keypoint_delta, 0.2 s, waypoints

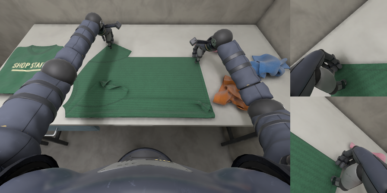R 290 514 551, 0 100 -1, 0 1 100, 31, tips 15 24 124, 21 70 125, 4 70 125, -13 70 121, -28 72 110. L -213 513 672, 0 100 0, 0 0 -100, 31, tips 15 -24 124, 21 -70 125, 4 -70 125, -13 -70 122, -28 -72 109. Base. Head 0 60. Camera 1336, 0 87 50, 100 0 0

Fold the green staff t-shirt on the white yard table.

R498510501502500507502500498t500500500i500500500m500500500r500501500l500500500 L500506501499501505499501496t500500500i500500500m500500500r500501500 B500500500
